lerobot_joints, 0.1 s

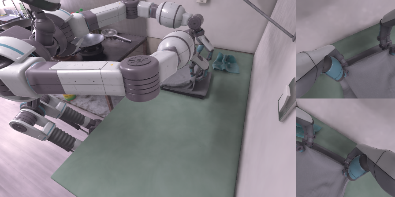R joints 124 12 -99 81 -113 78 -83, 833 138 121, -13 17 -98, 92 -35 -18, 3, tips 22 47 152, 30 70 154, 5 71 153. L joints 126 46 -104 72 101 -55 6, 901 312 117, -22 -6 -97, -93 33 19, 2, tips 23 -49 152, 30 -72 154, 6 -72 154. Torso joints 389. Base. Camera 606 -677 697, -6 73 -68, 100 3 -5
{"right_j1.pos": 123.8, "right_j2.pos": 11.9, "right_j3.pos": -98.6, "right_j4.pos": 81.3, "right_j5.pos": -112.8, "right_j6.pos": 78.1, "right_j7.pos": -82.8, "right_grip.pos": 3, "right_thumb_x.pos": 22.4, "right_thumb_y.pos": 47.1, "right_thumb_z.pos": 151.7, "right_index_x.pos": 30.4, "right_index_y.pos": 70.4, "right_index_z.pos": 153.7, "right_middle_x.pos": 5.4, "right_middle_y.pos": 70.5, "right_middle_z.pos": 153.2, "left_j1.pos": 125.9, "left_j2.pos": 46.2, "left_j3.pos": -104.0, "left_j4.pos": 71.8, "left_j5.pos": 100.9, "left_j6.pos": -54.7, "left_j7.pos": 6.3, "left_grip.pos": 2, "left_thumb_x.pos": 22.7, "left_thumb_y.pos": -49.5, "left_thumb_z.pos": 151.6, "left_index_x.pos": 30.2, "left_index_y.pos": -72.2, "left_index_z.pos": 154.0, "left_middle_x.pos": 5.9, "left_middle_y.pos": -71.9, "left_middle_z.pos": 153.6, "t1.pos": 389.0, "forward.pos": 0.0, "left.pos": 0.0, "turn_left.pos": 0.0}

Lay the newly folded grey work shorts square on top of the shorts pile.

{"right_j1.pos": 122.0, "right_j2.pos": 11.7, "right_j3.pos": -98.4, "right_j4.pos": 77.6, "right_j5.pos": -111.6, "right_j6.pos": 76.2, "right_j7.pos": -86.0, "right_grip.pos": 0, "right_thumb_x.pos": 23.3, "right_thumb_y.pos": 60.9, "right_thumb_z.pos": 146.7, "right_index_x.pos": 29.8, "right_index_y.pos": 60.0, "right_index_z.pos": 149.9, "right_middle_x.pos": 5.8, "right_middle_y.pos": 67.9, "right_middle_z.pos": 152.2, "left_j1.pos": 124.2, "left_j2.pos": 42.7, "left_j3.pos": -104.2, "left_j4.pos": 66.5, "left_j5.pos": 102.8, "left_j6.pos": -55.7, "left_j7.pos": 3.8, "left_grip.pos": 0, "left_thumb_x.pos": 23.3, "left_thumb_y.pos": -63.0, "left_thumb_z.pos": 146.7, "left_index_x.pos": 29.7, "left_index_y.pos": -62.0, "left_index_z.pos": 150.3, "left_middle_x.pos": 5.7, "left_middle_y.pos": -67.9, "left_middle_z.pos": 151.3, "t1.pos": 392.9, "forward.pos": -0.2, "left.pos": -0.1, "turn_left.pos": 0.0}
